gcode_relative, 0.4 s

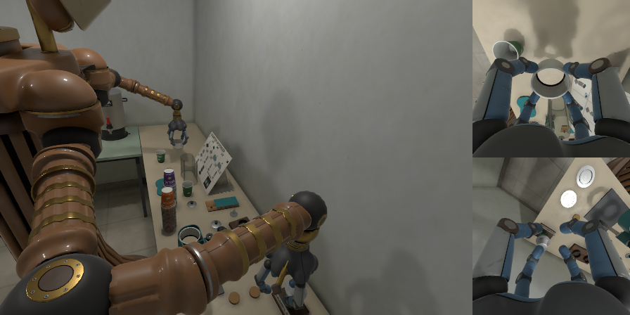R 549 -622 349, 0 0 -100, 16 99 0, 56, tips 0 -38 179, 37 0 179, 1 38 179, -38 0 179. L 511 657 185, 0 0 -100, 73 68 0, 77, tips 0 46 179, 48 0 178, 0 -50 178, -48 0 178. Base. Camera 237 -869 948, 40 77 -50, 91 -40 10

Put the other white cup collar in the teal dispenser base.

T1 G91 G1 X0.0 Y0.0 Z0.0 A0.0 B0.0 C0.0 S56.1
T2 G91 G1 X-12.7 Y-92.8 Z60.8 A-0.8 B0.1 C-3.7 S62.0
